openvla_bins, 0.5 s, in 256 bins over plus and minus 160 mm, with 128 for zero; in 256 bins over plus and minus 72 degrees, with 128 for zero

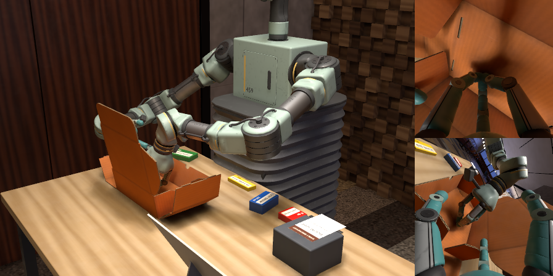R -205 29 1497, 61 30 -73, -68 -26 -68, 142, tips 0 -78 147, 69 40 146, -68 39 147. L -177 153 1469, -32 80 50, 95 26 18, 0, tips 0 2 145, 4 -7 147, -6 -6 145. Base. Camera 657, -1 -94 -34

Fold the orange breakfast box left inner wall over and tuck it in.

126 132 127 128 128 128 88 128 148 128 102 113 127 155 114 127 128 128 128 128 128 128 74 128 128 128 128 128 128 128 128 128 128 128 128
